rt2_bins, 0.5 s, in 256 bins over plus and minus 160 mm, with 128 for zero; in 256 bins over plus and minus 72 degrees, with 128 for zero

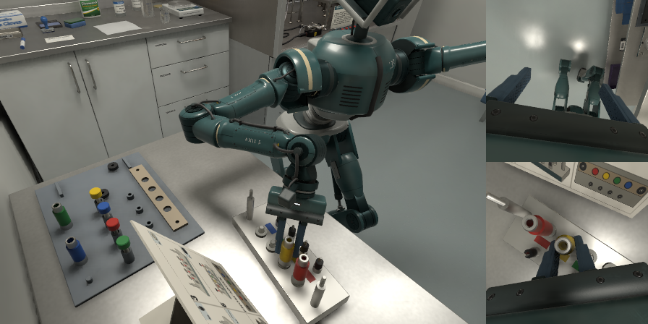R 469 -429 78, 38 -27 -89, -57 -82 1, 25. L 377 177 289, 0 0 -100, 0 -100 0, 110. Base. Camera 775 -654 606, -72 28 -63, 35 94 3

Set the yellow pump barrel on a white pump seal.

0 128 128 127 128 128 128 173 128 128 128 128 128 128 0 128 128 128
